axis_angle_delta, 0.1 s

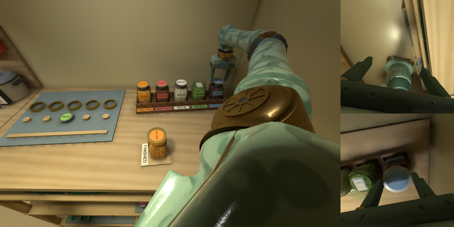R 220 -794 154, -1 1 -100, -82 -57 0, 66. L 569 149 186, -3 0 -100, 0 -100 0, 110. Base. Head -59 45. Camera 87 -70 581, 36 -61 -70, -86 -51 0

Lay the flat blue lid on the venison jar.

right position: 0.1 0.0 -0.1; rotation: 0.54 -0.78 -0.33 0.1; gripper: 7.7
left position: 0.0 -0.1 0.0
base: 0.0 0.0 0.0
